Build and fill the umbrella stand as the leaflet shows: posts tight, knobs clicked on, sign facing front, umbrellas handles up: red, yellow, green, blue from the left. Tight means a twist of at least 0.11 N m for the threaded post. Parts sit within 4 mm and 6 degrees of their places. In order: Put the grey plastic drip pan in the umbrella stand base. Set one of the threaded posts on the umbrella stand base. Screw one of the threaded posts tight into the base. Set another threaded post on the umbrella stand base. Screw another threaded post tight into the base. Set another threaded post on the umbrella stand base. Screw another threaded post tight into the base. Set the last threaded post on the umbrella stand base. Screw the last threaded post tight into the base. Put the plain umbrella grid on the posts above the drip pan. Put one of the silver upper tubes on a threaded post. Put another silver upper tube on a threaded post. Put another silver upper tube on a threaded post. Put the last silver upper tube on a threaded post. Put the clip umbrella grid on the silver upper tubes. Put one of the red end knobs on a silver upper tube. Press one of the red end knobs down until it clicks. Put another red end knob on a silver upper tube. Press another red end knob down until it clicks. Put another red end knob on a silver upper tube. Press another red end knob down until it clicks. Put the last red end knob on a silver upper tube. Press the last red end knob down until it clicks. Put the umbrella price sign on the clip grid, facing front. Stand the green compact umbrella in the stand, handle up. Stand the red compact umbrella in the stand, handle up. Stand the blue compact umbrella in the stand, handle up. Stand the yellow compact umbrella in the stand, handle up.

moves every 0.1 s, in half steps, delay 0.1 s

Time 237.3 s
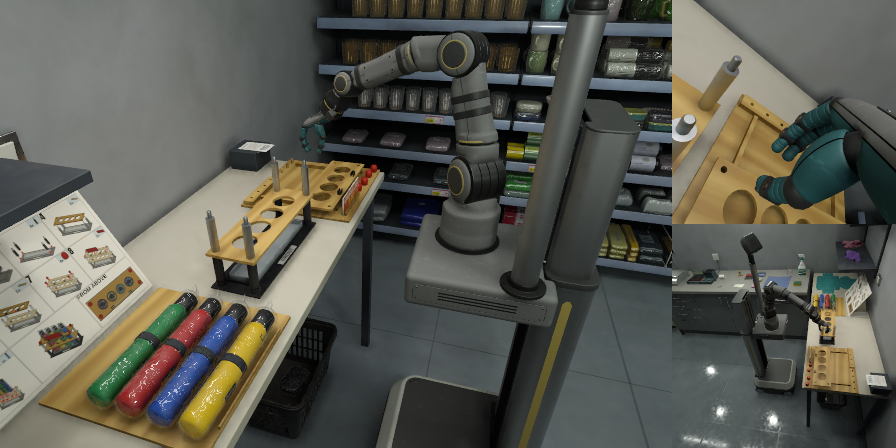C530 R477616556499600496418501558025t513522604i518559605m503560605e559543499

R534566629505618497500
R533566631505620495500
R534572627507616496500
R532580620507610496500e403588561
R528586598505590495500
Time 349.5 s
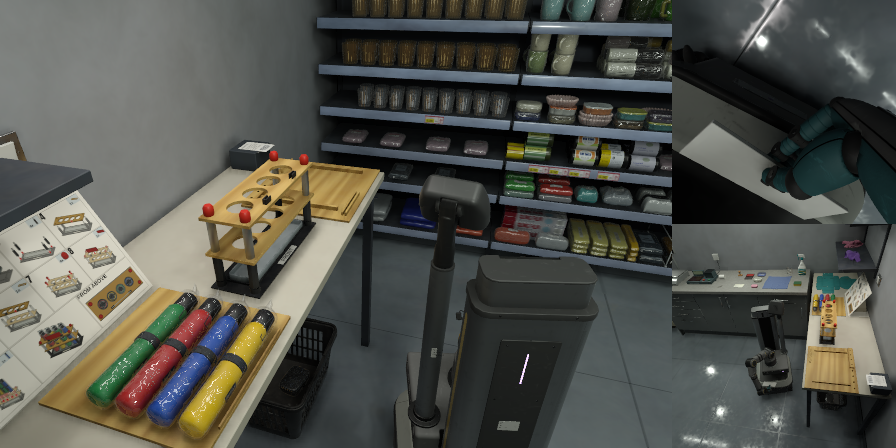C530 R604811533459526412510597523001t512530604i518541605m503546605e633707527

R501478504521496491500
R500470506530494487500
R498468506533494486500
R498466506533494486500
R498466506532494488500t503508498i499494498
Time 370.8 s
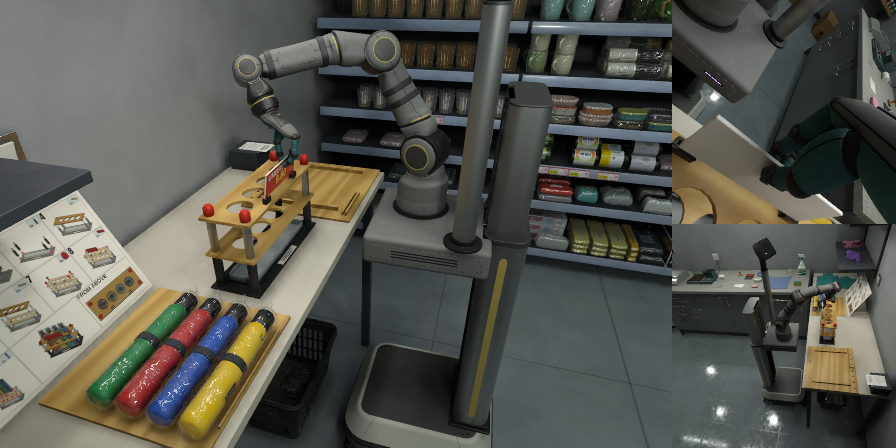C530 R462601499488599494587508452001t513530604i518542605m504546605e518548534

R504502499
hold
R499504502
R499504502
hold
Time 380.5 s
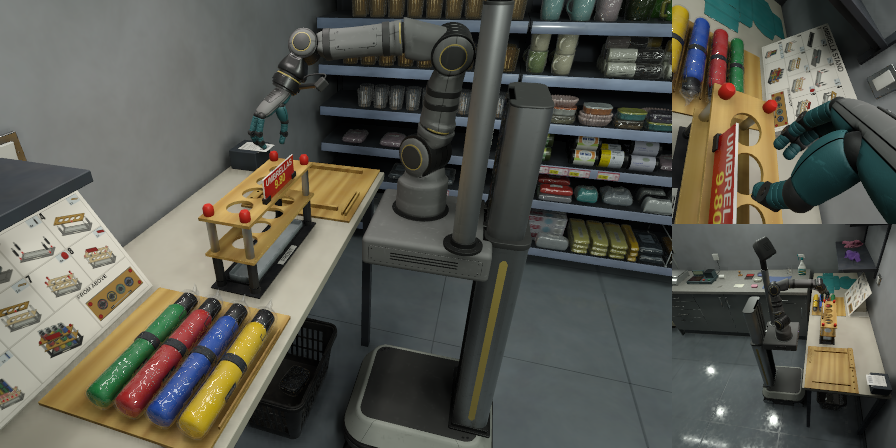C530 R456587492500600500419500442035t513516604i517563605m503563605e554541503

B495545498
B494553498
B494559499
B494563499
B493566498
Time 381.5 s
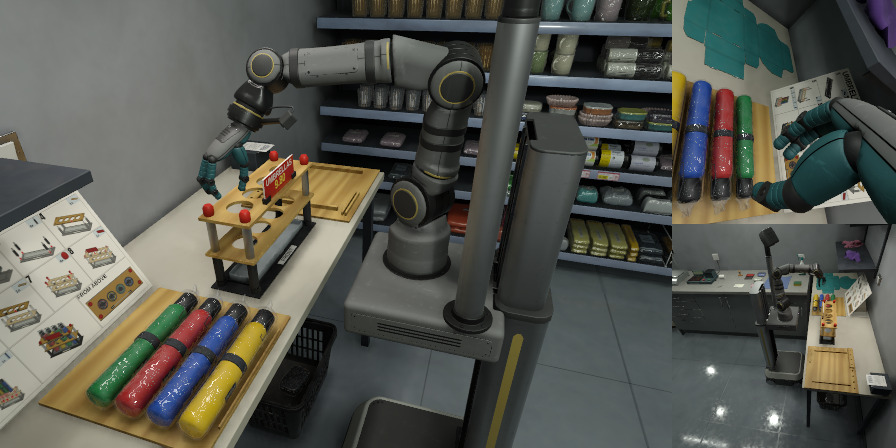C530 R444587431500600500418500443035t513516604i517563605m503563605e542541443

B495543499
B496534499
B498524499
B499514500
hold
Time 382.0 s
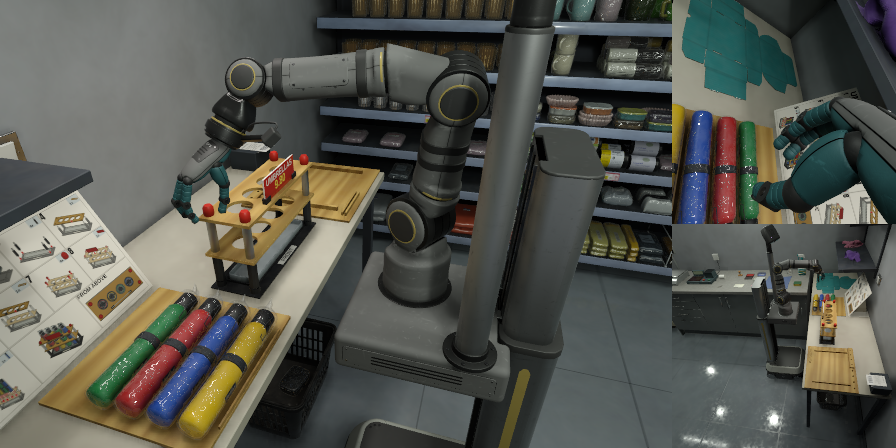C530 R440587412500600500418500443035t513516604i517563605m503563605e538541421

hold
hold
hold
hold
hold
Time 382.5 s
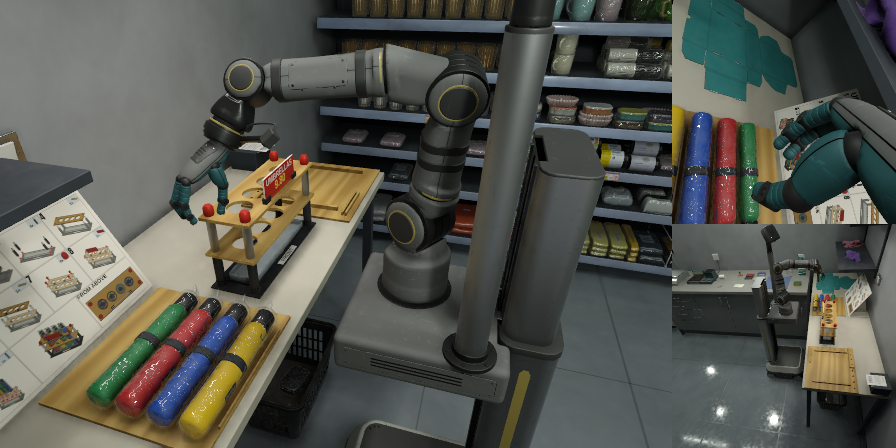C530 R440587412500600500418500443035t513516604i517563605m503563605e537541420

hold
R478524519502514494500t500495500i500505500m500505500
R455552536502532486500t500489500i500511500m500511500
R431582556504548478500t500488500i500512500m500512500
R418596567502558476500
R409600571502562476500
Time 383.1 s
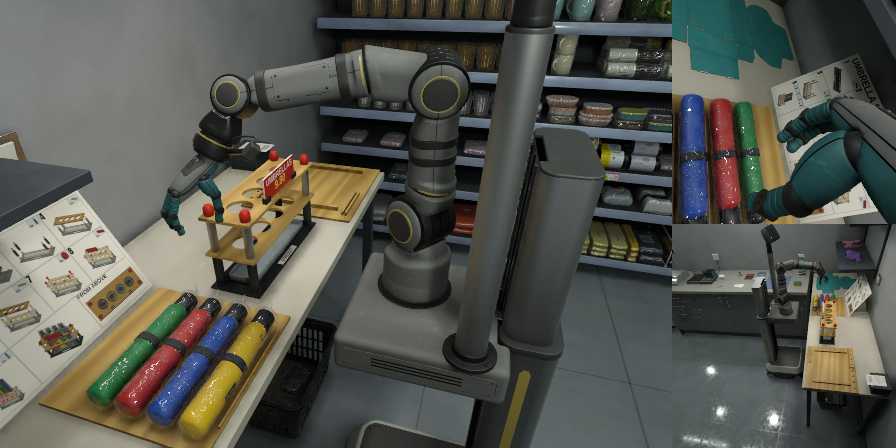C530 R434596418510600501409509459055t513506605i518574605m503573605e531540425

R402600571502566478500
R400606571504566478500
R400616571506566477500
R410618567506562477500
R421616562506556479500
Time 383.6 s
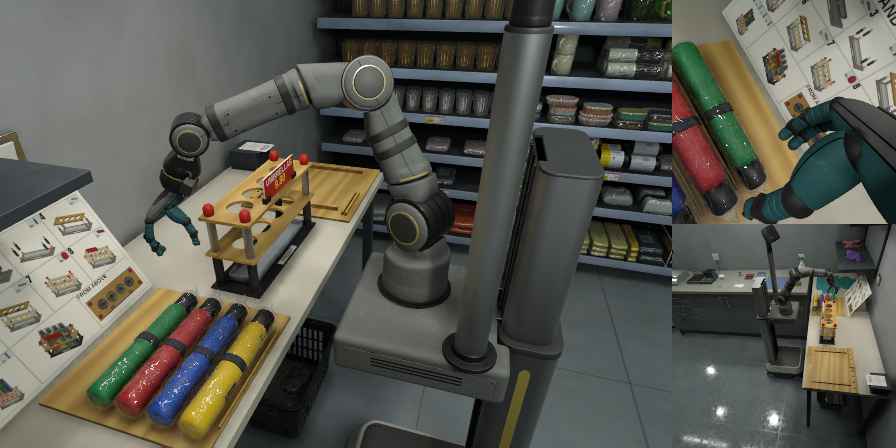C530 R415617432527596494404527502060t513503605i518576605m503575605e506546451

R439618550507546483500
R454620540506534487500
R472612526504522493500
R486594515
R494562507
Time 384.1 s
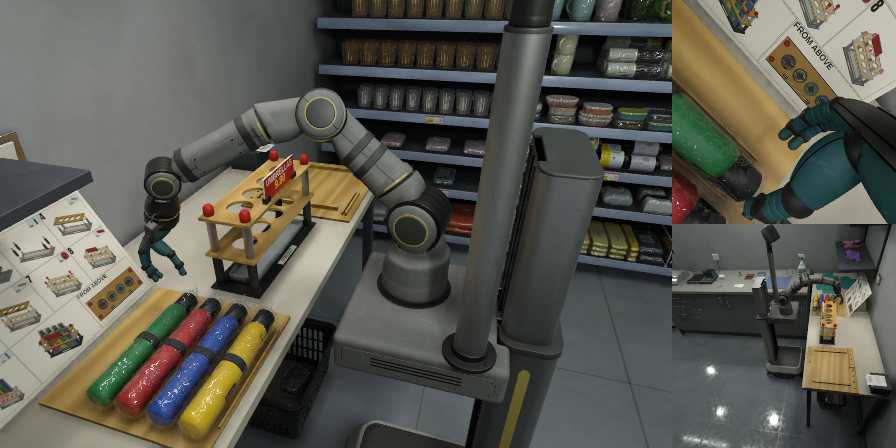C530 R405640440535593488411537528060t513503605i518576605m503575605e486560453

R499532502
R501512502500500500500
hold
hold
hold
R506516500
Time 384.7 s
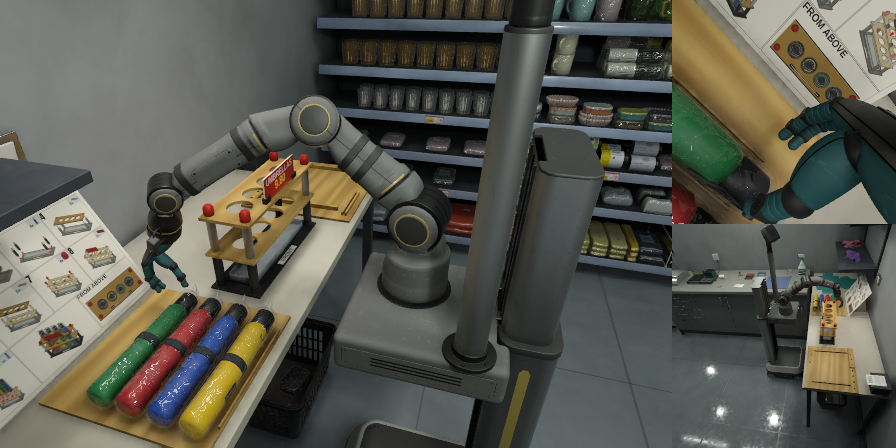C530 R405646441535593488412537529060t513503605i518576605m503575605e484563453

R514532502500502500500
R518544501
R521546499
R519546497
R518542496
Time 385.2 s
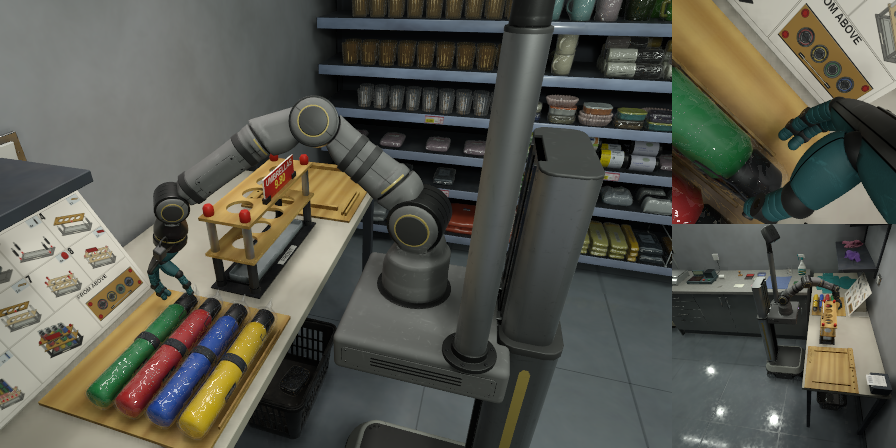C530 R407652440535593488412537529060t513503605i518576605m503575605e483564453

R511528497
hold
R504506501
Rt500503500i500497500m500497500
Rt500508500i500491500m500492500
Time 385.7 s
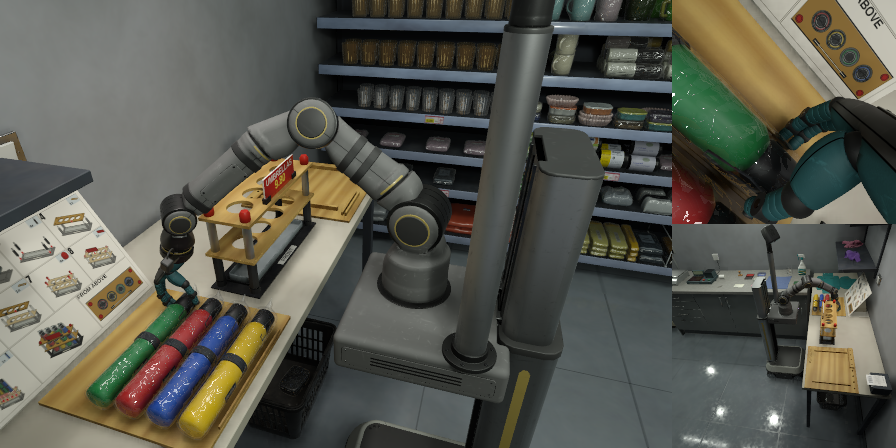C530 R409657440535593488412537529059t513504604i518576605m503575605e483564453

Rt500512500i500488500m500488500
Rt500499500i500488500m500488500
Rt500506500i500498500m500500499
Rt501514499i500496500m500500499
Rt501523498i500495499m500500499
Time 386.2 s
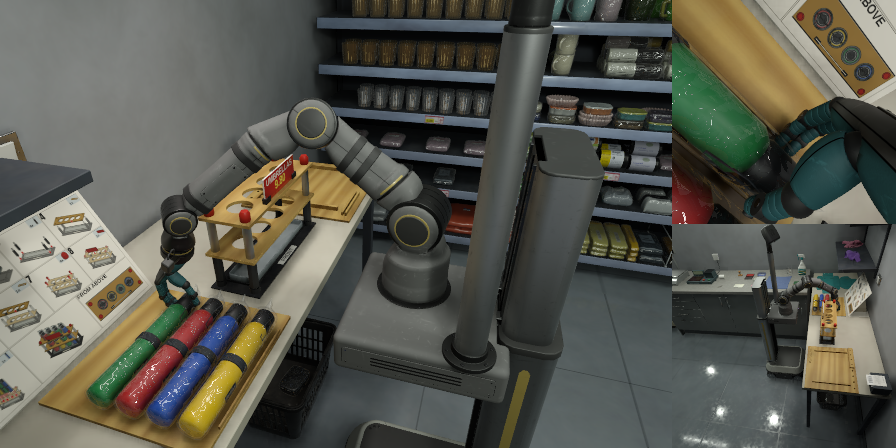C530 R409658440535593488412537529051t513504604i518567606m503567606e483564453

Rt501520498i500492499m500497499
Rt501519498i500490499m500495499
Rm500494499
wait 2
R500482500504500509500
R502460501507500519500
R502426499509498527500
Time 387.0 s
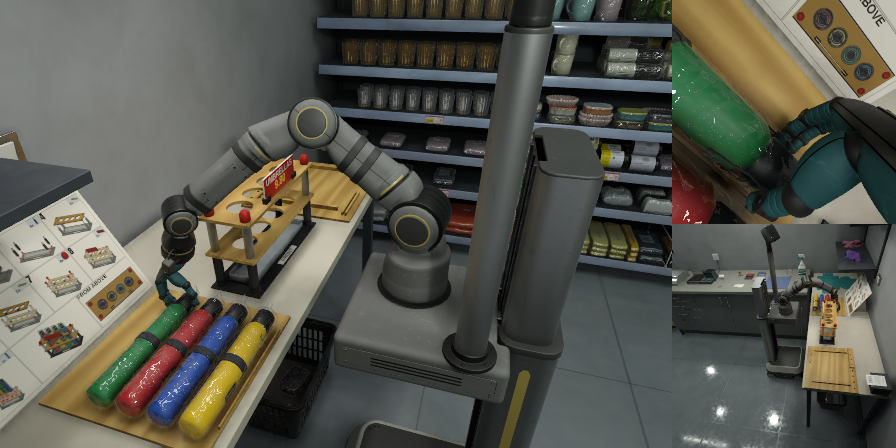C530 R409658440535593488412537529050t513508605i518570605m503570605e483564453

R506400500510500532500
R504378499512500534500
R506366500512500534500
R505362497510500534500
R505362497508500531500
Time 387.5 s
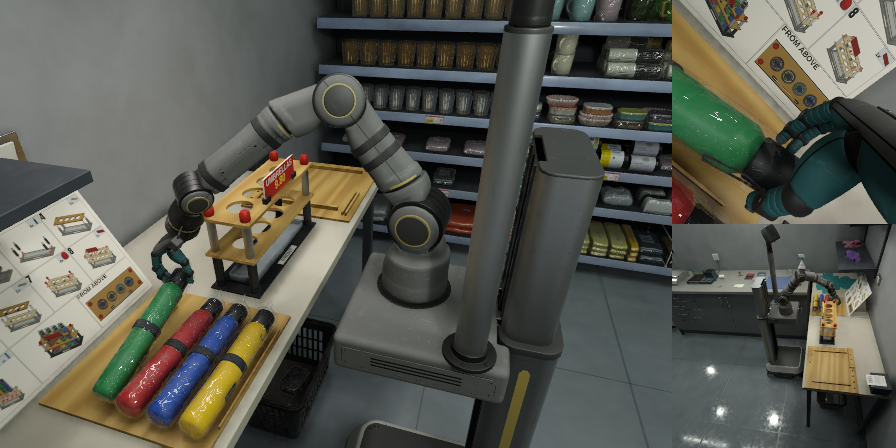C530 R409641440516599495407517531049t513508605i518570605m503570605e496550447

R503368497507500527500
R503378497507500520500
R503396497505500514500
R501412498
R499430498502500501500
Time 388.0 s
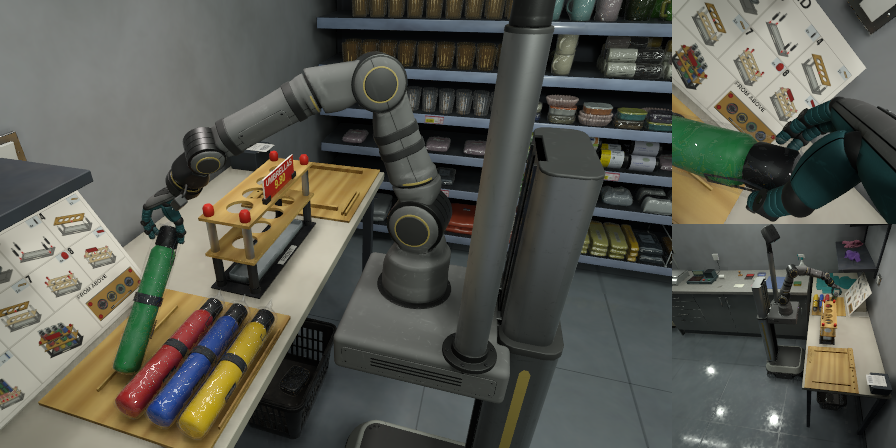C530 R409613439496600502405496532049t512508605i518570606m503570605e511542441

R499444498504500499500
R499460498509500496500
R499470498516500494500
R497470495527500491500
R497462495536502489500
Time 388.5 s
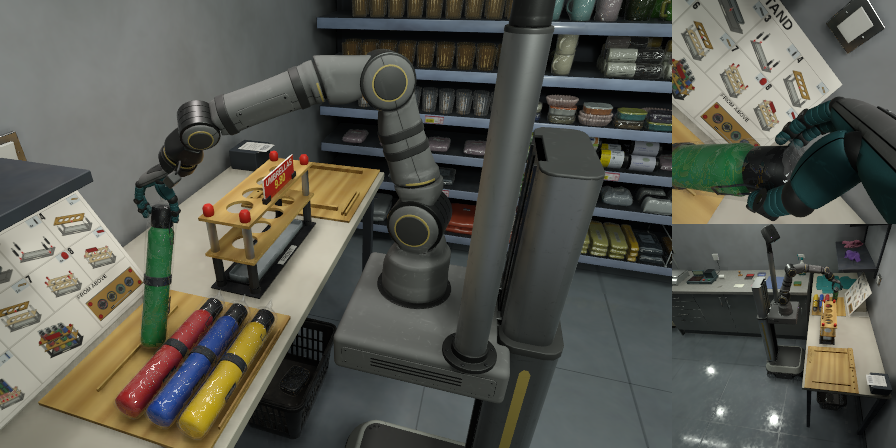C530 R409602438497600507405495531048t513509605i518569606m503570605e513542440

R497442495543504487500e469510498
R499422496545504485500
R503396495547504486500
R508376492545502485500
R517362490543502487500
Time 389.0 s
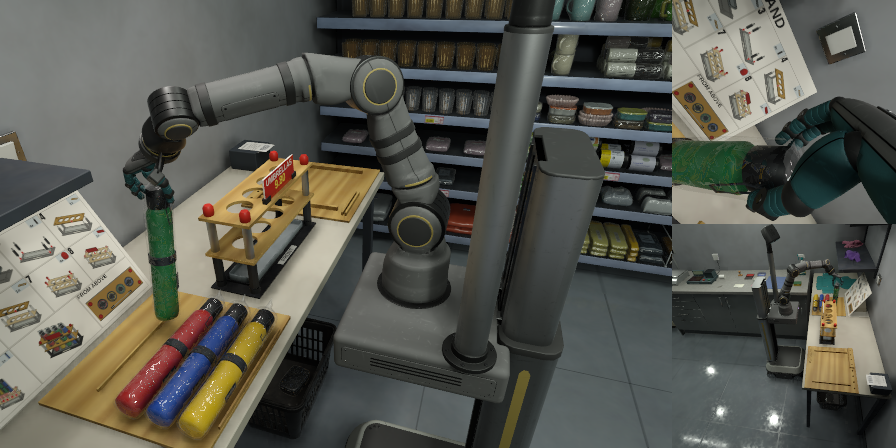C530 R409590438506594535405495531048t513509605i518569606m503570605e507544439

R526354488539502487500
R535354486532504490500
R541358486523502492500
R540372488514502495500
R538388489
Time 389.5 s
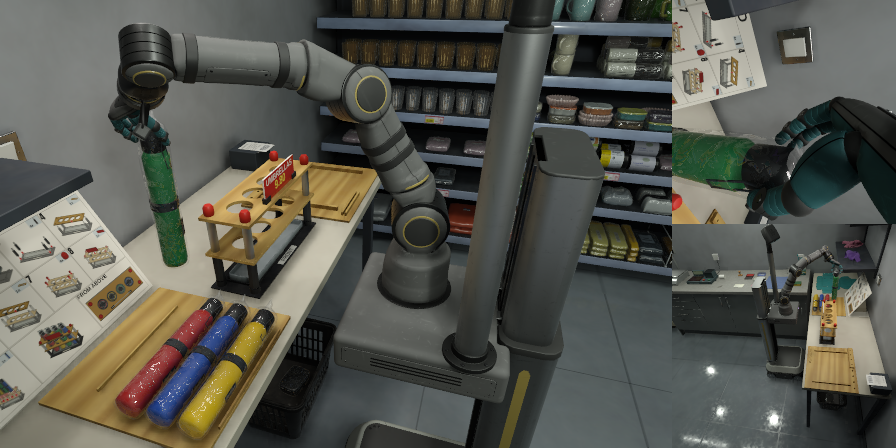C530 R414561436514581557405494531049t513509605i518569606m503570605e502546434

R531412494
R524436496502502499500
R515462500
hold
hold
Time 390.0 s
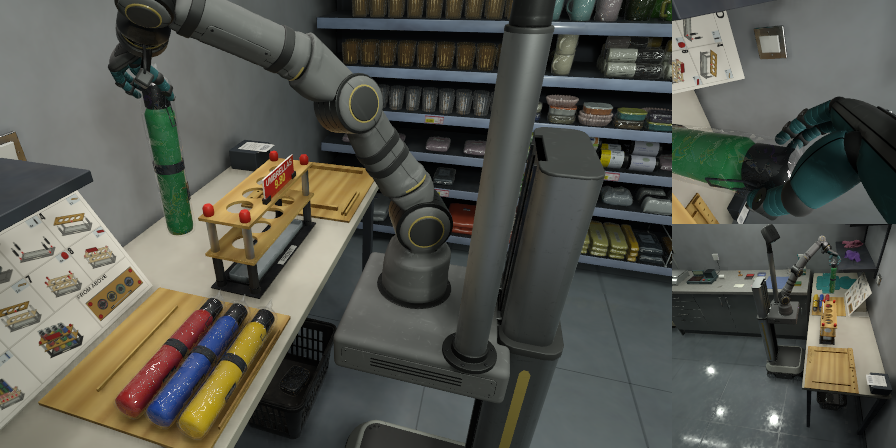C530 R420544434515579559405495531049t513509605i518569606m503570605e498549429

Rt500517498i498489499m501494500
hold
hold
R503496511500502500500
R509496521502506499500
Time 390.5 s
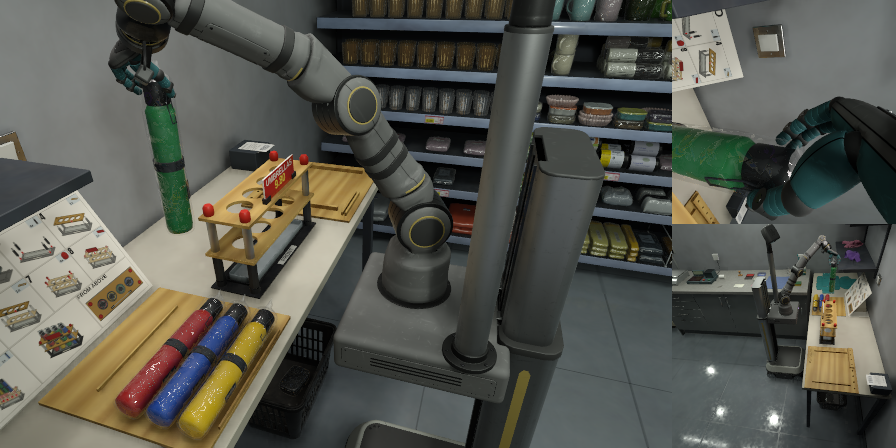C530 R420543434516579560405495532049t513509605i517569606m503570606e498549428

R516494540505512497500
R526496557507516496500
R535496580507518496500
R543496596507518496500
R547496610505516495500
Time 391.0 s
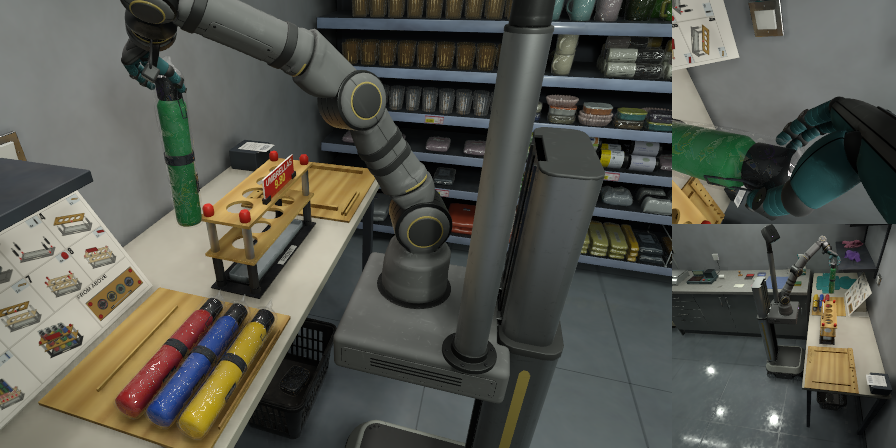C530 R424542442522576561408495539049t513509605i517569606m503570606e501547431

R550496615505514497500
R550498617
R548498616502506499500
R546500616
R542500615
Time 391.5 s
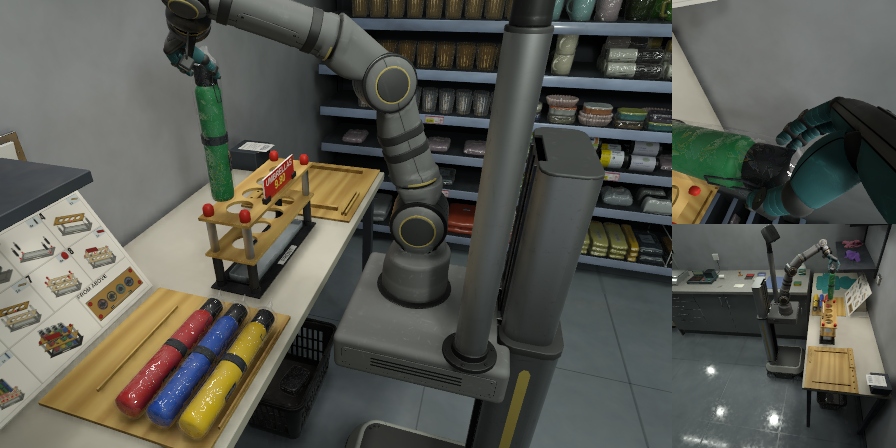C530 R434542465528574561412496546049t513509605i517569606m503570606e514541437

R540500612
R540500612
R539502610
R540504608
R535510600
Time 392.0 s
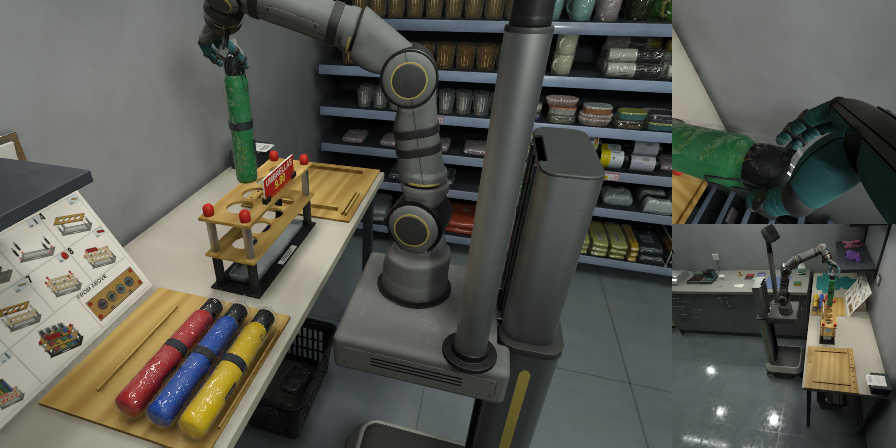C530 R442543488529574561412496547049t513509605i517569606m503570606e523539438

R532516589t499517498
R524520573
R519522555
R512522534
R507520520
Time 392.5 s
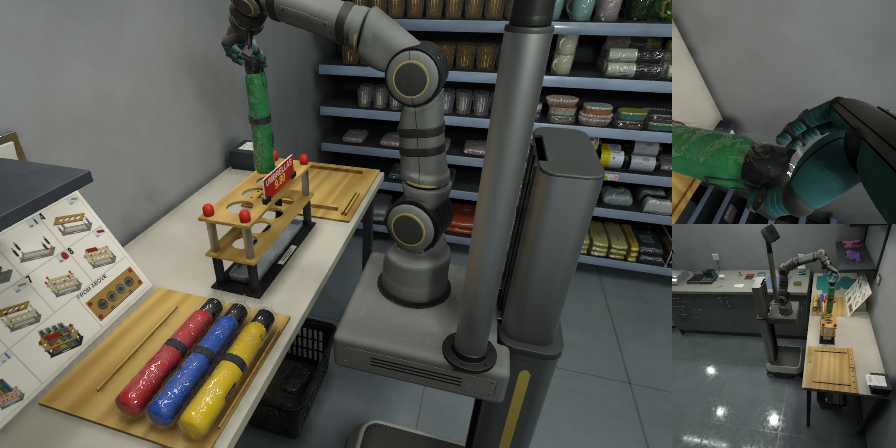C530 R448546505529574561412496547049t513509605i517569606m503570606e526539438

R503514511
hold
hold
hold
hold
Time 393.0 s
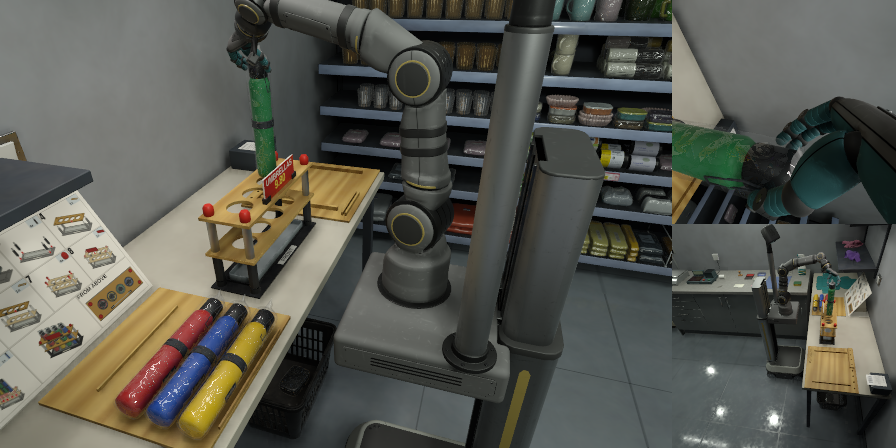C530 R449549507529574561412496547049t513509605i517569606m503570606e527539438

R500500500
R499504498
R499506498
R499506498502500501500
R500506500
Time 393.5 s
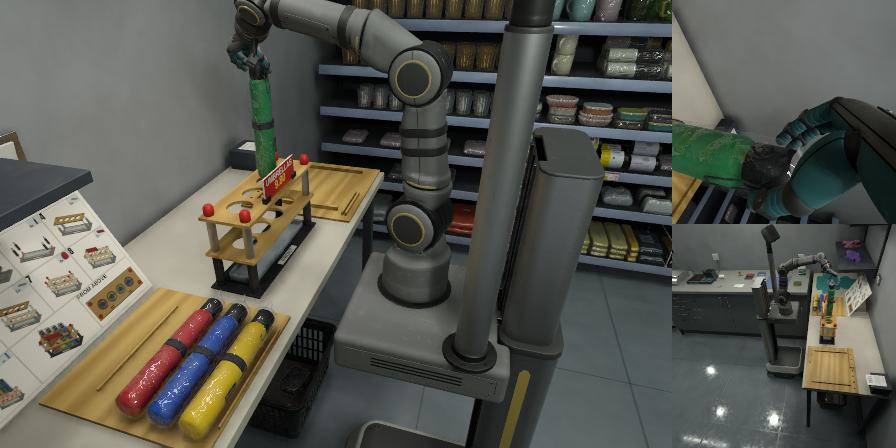C530 R449550507529574561412496547049t513509605i517569606m503570606e527539437

R500506500
R500510500
R500514500501500498500
R498518499
R498520499
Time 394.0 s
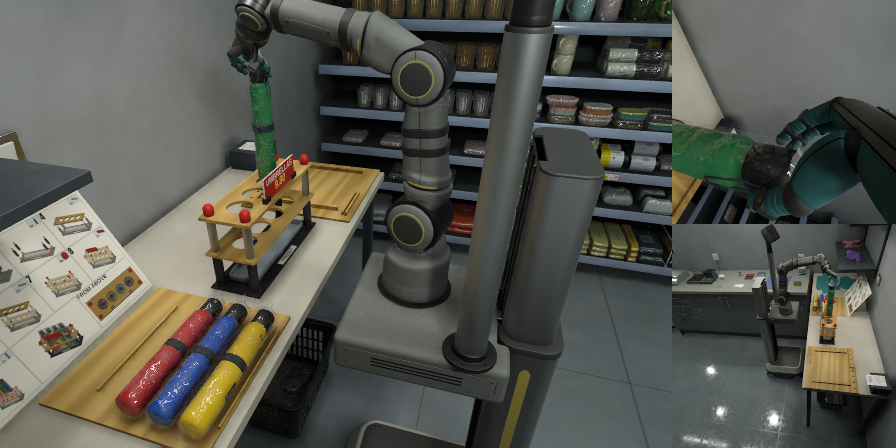C530 R449552507529573562412495547049t513509605i517569606m503570606e528539437

hold
hold
hold
hold
R499524502
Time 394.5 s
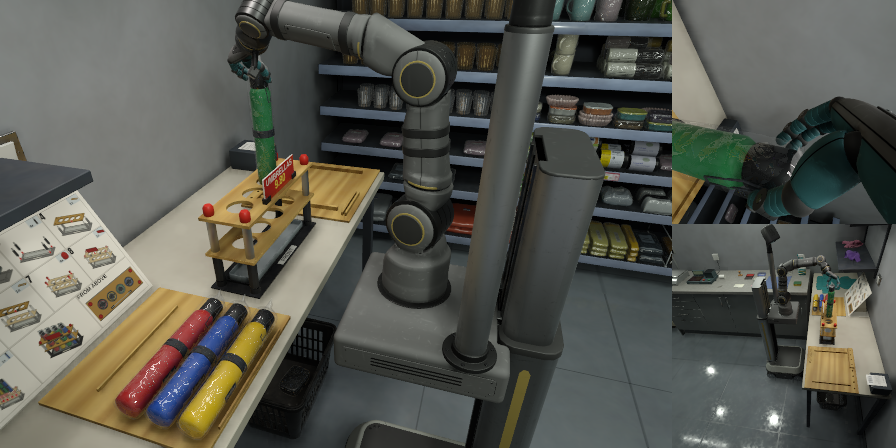C530 R449555507529573562412496547049t513509605i517569606m503570606e529539436

R499550502
R499576502
R499586502
R499584502
R499576502
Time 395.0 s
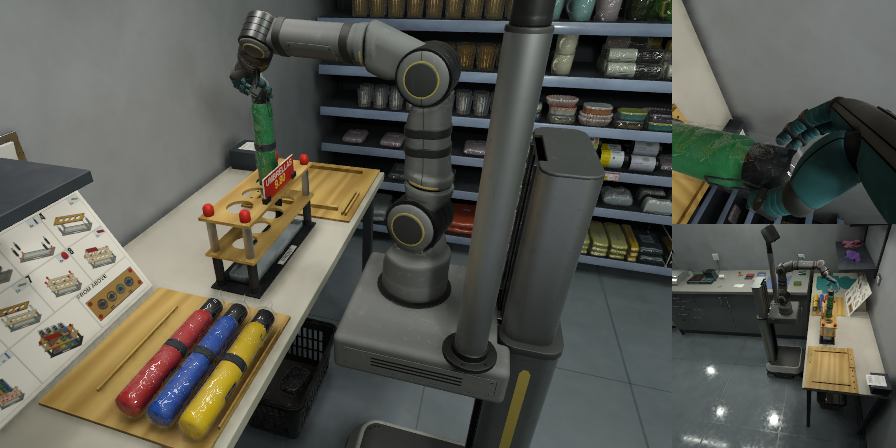C530 R449565507530573562412496547049t513509605i517569606m503570606e530539435

R499564502
R500550500
R500532500
hold
hold
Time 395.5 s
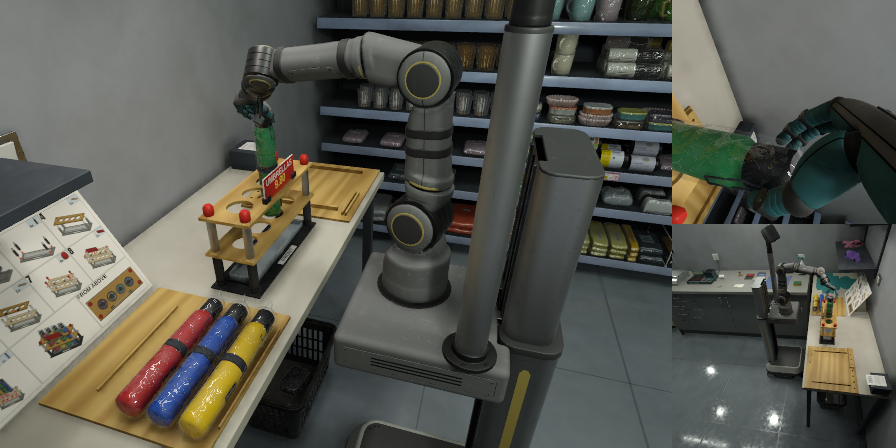C530 R449578507530573562412496547049t513509605i517569606m503570606e531539435

hold
hold
R499522502
R498546501
R498570501
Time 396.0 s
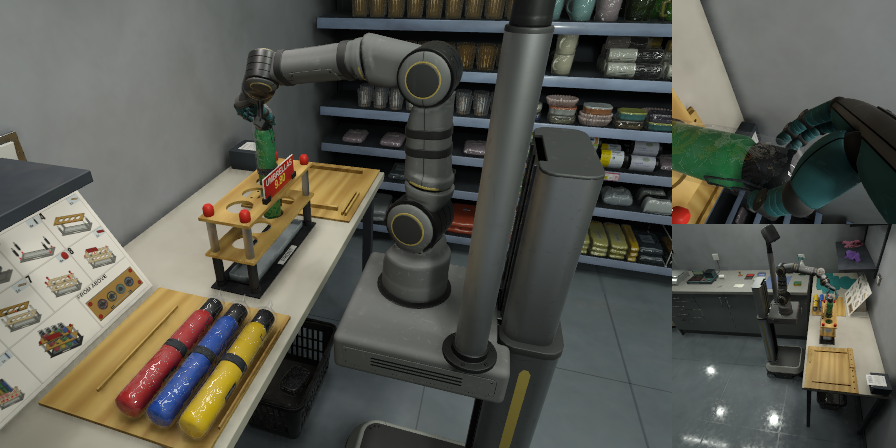C530 R449579507529573562412496547049t513509605i517569606m503570606e530539435

R498580499
R500578500
R500568500
R500552500
R500540500
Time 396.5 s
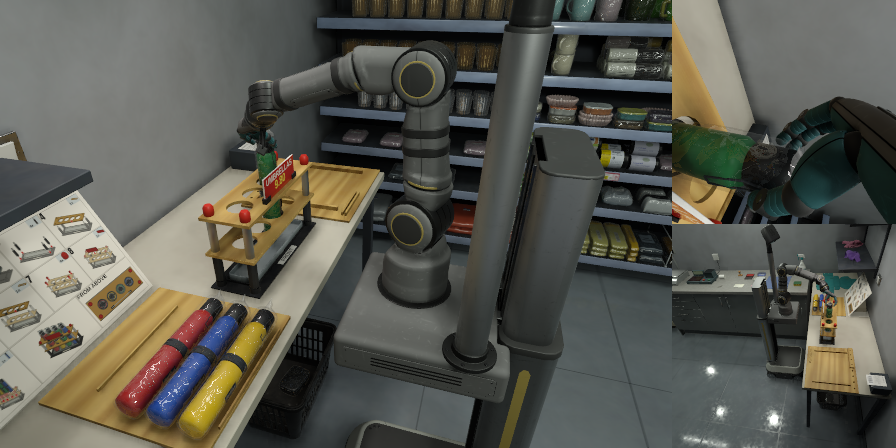C530 R449594507530573562412496547049t513509605i517569606m503570606e528539436

R500524500
R500512500
hold
hold
hold
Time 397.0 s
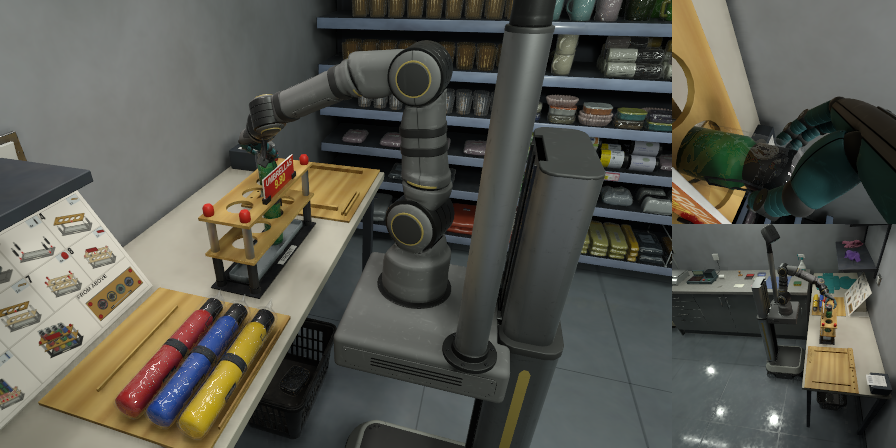C530 R449599507529573562412495547049t512508604i517570605m503571606e527539437

R499502502t500509499i500495499m501497499
Rt501500500i501500500m500499500
Rt500499500i500501500m500501500
Rt500499500i500501500m500502500
Rt500498500i499502500m500502500
Rt500497500i500503500m500503500
Rt500494500i500507500m500506500
Rt501495500i500505500
Rm500503499
Ri500501500
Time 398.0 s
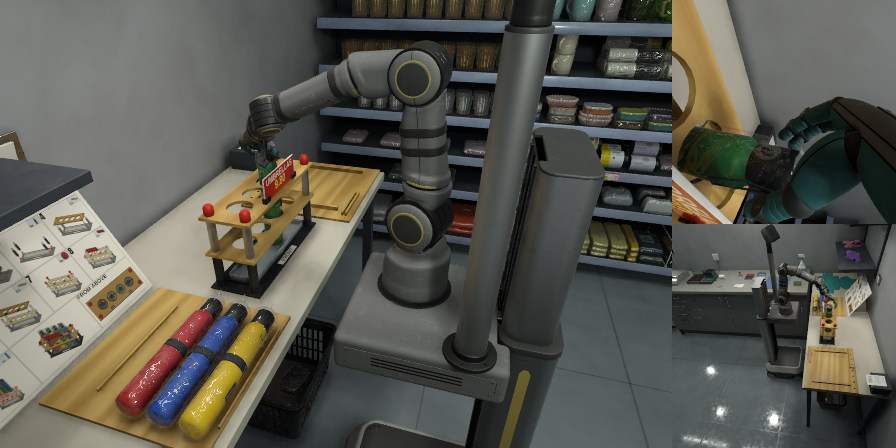C530 R449599507530573562412496547063t512502605i517577605m503577606e527539437

R499484502
R499454502
R493428486498500501500t500502500i500499500m500499500
R484412460494500500500t500508500i500495500m500497500
R471424424488498499500t500502500i500499500m500499500
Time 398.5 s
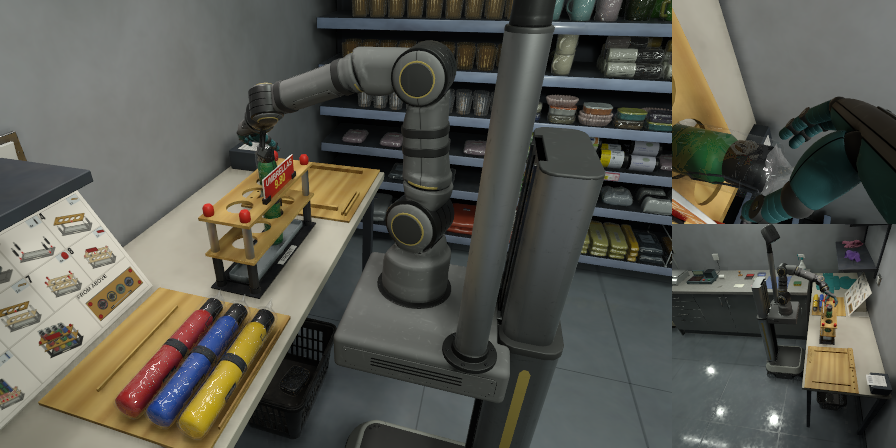C530 R449592506529573562412496547063t513502604i517577605m503578605e528539436

R455450389482498497500t500508500i500495500m500496500
R445476363478498498500t500498500i500501500m500499500
R441492350476500498500
R440498345474500497500
R440502343472500497500
